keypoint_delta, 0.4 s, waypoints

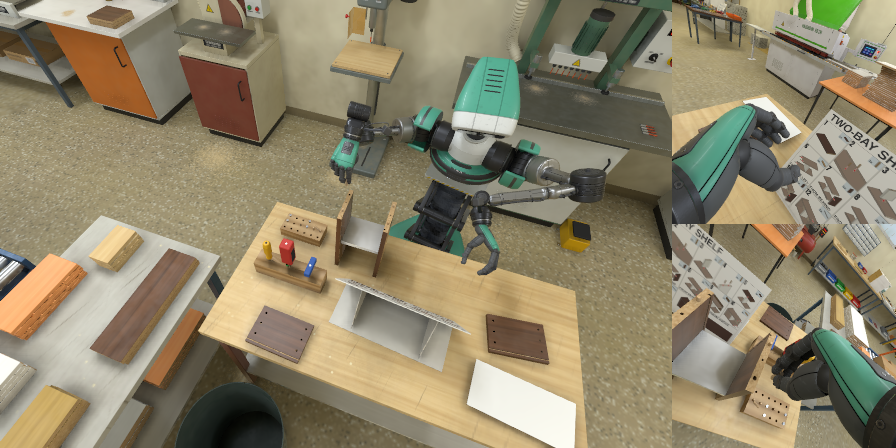R 63 828 817, -1 100 0, -38 0 -93, 0, tips 15 39 125, 24 51 126, 6 51 126, -9 41 62, -21 40 56. L 464 932 546, -54 58 -60, -70 9 71, 42, tips 15 -18 124, 21 -75 126, 3 -75 125, -13 -76 122, -28 -78 109. Base. Camera 1209, 2 80 60, 100 -3 0

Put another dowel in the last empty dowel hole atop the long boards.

R512527495501499498503499497t500504499i499497499m500498499r500499501l500500500 L500500500496501503502500497t500501500i500500500m500499500r500501500l500501500 B500500500
